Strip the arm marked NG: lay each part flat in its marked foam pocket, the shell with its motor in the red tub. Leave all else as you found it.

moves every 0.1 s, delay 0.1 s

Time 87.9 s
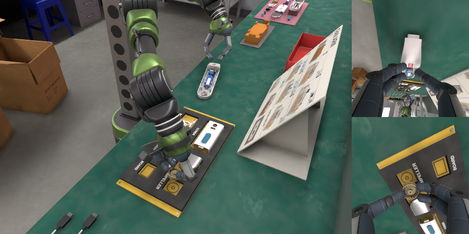C542 R495647350500600501436499577020t500482628i512519631m488520631e471568445 L536638488483583446595500469016t500517645i512484646m488484646e509600608

R499517499
hold
R500502502
hold
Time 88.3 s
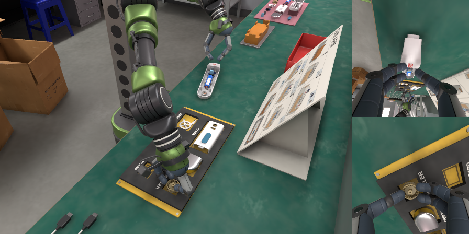C542 R495653348500600500436500577020t500482628i512519631m488520631e472564441 L536638488483583446595500469016t500517645i512484646m488484646e509600608

hold
hold
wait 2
R499498503
hold
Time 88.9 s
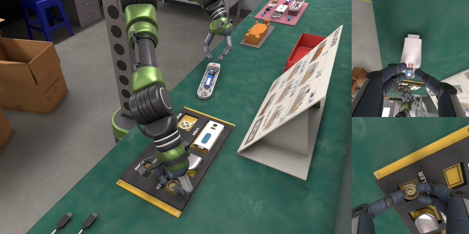C542 R495653348500600500436500577020t500482628i512519631m488520631e472564441 L536638488483583446595500469016t500517645i512484646m488484646e510600608

R499498503
hold
hold
R500497502t500523483i500479488m500479488 Lt500503500i500496500m500496500
